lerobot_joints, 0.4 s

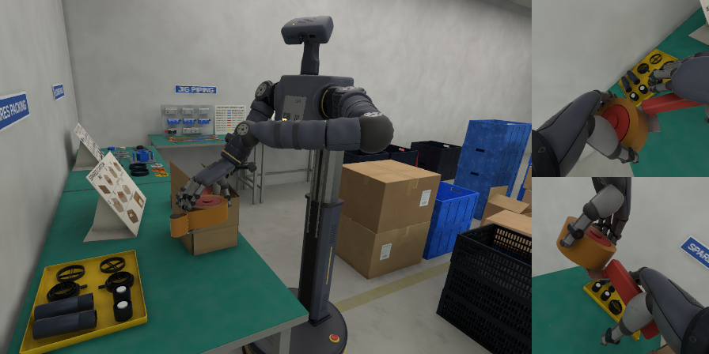R joints 28 4 -56 99 -18 -68 53, 549 85 242, 39 14 -91, 90 16 41, 96, tips 15 -15 122, 21 107 124, 4 109 124, -12 110 121, -28 107 100. L joints 78 52 -88 108 51 -60 52, 572 198 297, 0 2 -100, -98 21 0, 96, tips 15 9 123, 22 -109 122, 4 -108 126, -13 -107 122, -29 -106 101. Torso joints 869. Base. Camera 900 895 625, -57 -77 -30, -81 58 5
{"right_j1.pos": 28.2, "right_j2.pos": 4.3, "right_j3.pos": -56.3, "right_j4.pos": 99.5, "right_j5.pos": -18.0, "right_j6.pos": -67.6, "right_j7.pos": 53.4, "right_grip.pos": 100, "right_thumb_x.pos": 15.2, "right_thumb_y.pos": -14.8, "right_thumb_z.pos": 121.7, "right_index_x.pos": 20.7, "right_index_y.pos": 107.1, "right_index_z.pos": 123.7, "right_middle_x.pos": 3.6, "right_middle_y.pos": 109.3, "right_middle_z.pos": 124.2, "right_ring_x.pos": -12.4, "right_ring_y.pos": 109.7, "right_ring_z.pos": 120.5, "right_little_x.pos": -27.8, "right_little_y.pos": 107.1, "right_little_z.pos": 100.5, "left_j1.pos": 77.9, "left_j2.pos": 52.4, "left_j3.pos": -88.5, "left_j4.pos": 107.8, "left_j5.pos": 51.0, "left_j6.pos": -60.3, "left_j7.pos": 52.4, "left_grip.pos": 100, "left_thumb_x.pos": 14.8, "left_thumb_y.pos": 8.8, "left_thumb_z.pos": 123.3, "left_index_x.pos": 22.2, "left_index_y.pos": -108.6, "left_index_z.pos": 121.9, "left_middle_x.pos": 3.6, "left_middle_y.pos": -108.1, "left_middle_z.pos": 125.6, "left_ring_x.pos": -13.1, "left_ring_y.pos": -106.9, "left_ring_z.pos": 121.8, "left_little_x.pos": -28.6, "left_little_y.pos": -105.6, "left_little_z.pos": 101.4, "t1.pos": 869.0, "forward.pos": 0.0, "left.pos": 0.0, "turn_left.pos": 0.0}

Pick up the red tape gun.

{"right_j1.pos": 27.4, "right_j2.pos": 4.4, "right_j3.pos": -56.5, "right_j4.pos": 97.7, "right_j5.pos": -19.0, "right_j6.pos": -65.5, "right_j7.pos": 54.4, "right_grip.pos": 100, "right_thumb_x.pos": 15.0, "right_thumb_y.pos": -14.7, "right_thumb_z.pos": 121.5, "right_index_x.pos": 20.7, "right_index_y.pos": 108.6, "right_index_z.pos": 122.5, "right_middle_x.pos": 3.6, "right_middle_y.pos": 109.6, "right_middle_z.pos": 123.7, "right_ring_x.pos": -12.4, "right_ring_y.pos": 109.2, "right_ring_z.pos": 120.6, "right_little_x.pos": -28.0, "right_little_y.pos": 107.3, "right_little_z.pos": 100.7, "left_j1.pos": 78.0, "left_j2.pos": 52.5, "left_j3.pos": -88.4, "left_j4.pos": 108.0, "left_j5.pos": 51.1, "left_j6.pos": -60.4, "left_j7.pos": 52.4, "left_grip.pos": 90, "left_thumb_x.pos": 12.2, "left_thumb_y.pos": -25.6, "left_thumb_z.pos": 124.2, "left_index_x.pos": 17.2, "left_index_y.pos": -82.5, "left_index_z.pos": 126.9, "left_middle_x.pos": 5.2, "left_middle_y.pos": -87.4, "left_middle_z.pos": 126.5, "left_ring_x.pos": -9.4, "left_ring_y.pos": -94.0, "left_ring_z.pos": 124.3, "left_little_x.pos": -27.8, "left_little_y.pos": -102.3, "left_little_z.pos": 103.3, "t1.pos": 869.1, "forward.pos": 0.0, "left.pos": 0.0, "turn_left.pos": 0.0}
